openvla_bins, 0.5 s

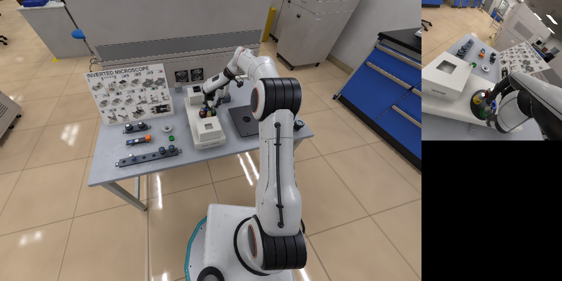R 11 -197 888, 0 60 80, -100 0 1, 11, tips 12 43 177, 31 87 178, 10 64 99, -14 59 88, -31 57 79. Base. Camera 1435, 0 -60 -80

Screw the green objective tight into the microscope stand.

128 128 128 128 128 128 0 130 137 128 127 120 127 128 128 128 128 128 128 128 128 128 128 128 128
